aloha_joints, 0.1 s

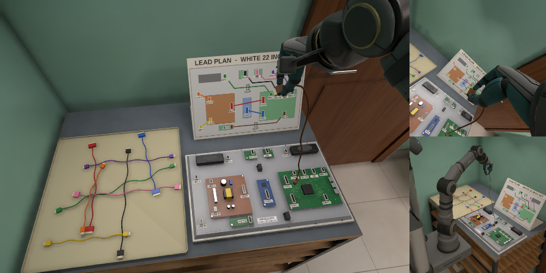R joints -31 -2 -13 75 -11 69 20, 471 110 1306, 3 4 -100, 100 -2 3, 6, tips 13 26 104, 13 51 105, 6 37 52. Torso joints 586. Base. Camera 160 288 1601, 58 -7 -81, -12 -99 0
[-0.544, -0.034, -0.230, 1.317, -0.197, 1.205, 0.352, 0.07, 0.013, 0.026, 0.104, 0.013, 0.051, 0.105, 0.006, 0.037, 0.052, 0.586, 0.000, 0.000, 0.000]

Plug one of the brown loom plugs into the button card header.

[-0.546, -0.033, -0.229, 1.316, -0.200, 1.206, 0.355, 0.00, 0.014, 0.039, 0.100, 0.015, 0.039, 0.101, 0.006, 0.038, 0.053, 0.586, 0.000, -0.012, 0.000]
